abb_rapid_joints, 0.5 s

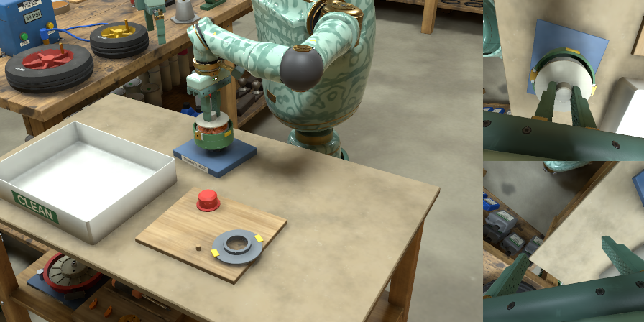R joints 125 36 -98 105 -105 112 -148, 452 -143 240, 0 0 -100, 0 100 0, 110. L joints 105 49 -92 122 129 -109 44, 414 190 127, 0 0 -100, 90 44 0, 23. Torso joints 295. Base. Camera 825 1412 826, -31 -78 -55, -92 39 -4
T_ROB_R: MoveAbsJ [124.7,35.8,-97.6,105.3,-104.7,112.4,-148.3], vmax, fine, tool0;
T_ROB_R: g_MoveTo 110.0;
T_ROB_L: MoveAbsJ [104.7,48.8,-92.5,122.1,129.1,-108.8,44.1], vmax, fine, tool0;
T_ROB_L: g_MoveTo 22.5;
Set_torso [295.3];
Set_base [0.0,0.0,0.0];

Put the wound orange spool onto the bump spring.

T_ROB_L: MoveAbsJ [103.6,48.8,-92.8,122.4,127.5,-108.2,44.0], vmax, fine, tool0;
T_ROB_L: g_MoveTo 0.4;
Set_base [0.1,0.0,0.0];
